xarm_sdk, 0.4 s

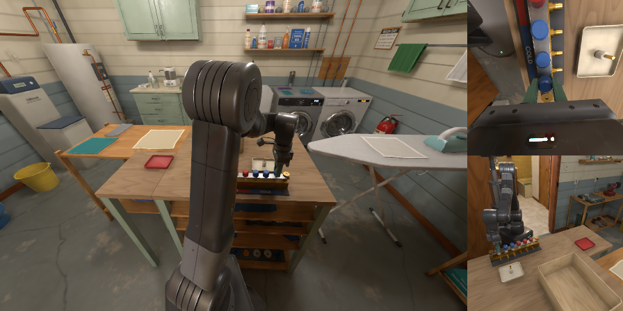R 330 -390 956, -1 0 -100, 92 -40 0, 27. Base. Camera -87 -33 1415, 76 -28 -58, -35 -94 0
arm.set_servo_cartesian([330.1, -390.5, 955.9, -179.7, 0.2, 66.7])
arm.set_gripper_position(208)
base.move(0.0, 0.0, 0.0)

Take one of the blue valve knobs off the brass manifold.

arm.set_servo_cartesian([334.3, -445.9, 983.8, -179.7, 0.2, 66.7])
arm.set_gripper_position(0)
base.move(-0.1, -0.2, 0.0)
